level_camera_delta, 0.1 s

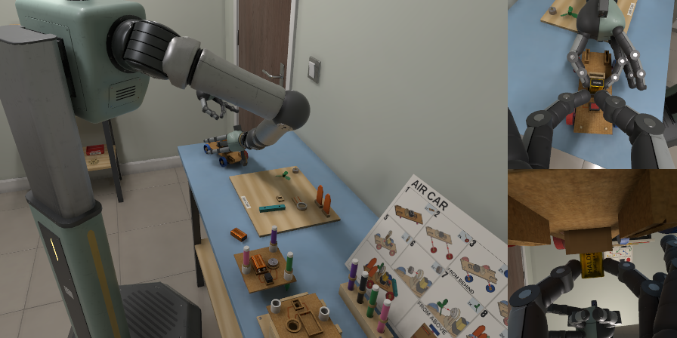R -97 676 1322, -53 43 73, -81 -1 -58, 20, tips 0 -20 145, 23 79 145, 0 18 147, -23 78 145. L -128 590 1383, 45 63 -63, -82 0 -58, 3, tips 0 11 145, 23 -101 131, 0 -9 146, -23 -101 131. Base. Camera 743, 1 52 86, 100 -2 0

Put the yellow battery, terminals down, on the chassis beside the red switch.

R500501500500500500499t500499500i500501500r500500500 L500500500500500500501t500500500i500498498m500500500r500498498 B500500500
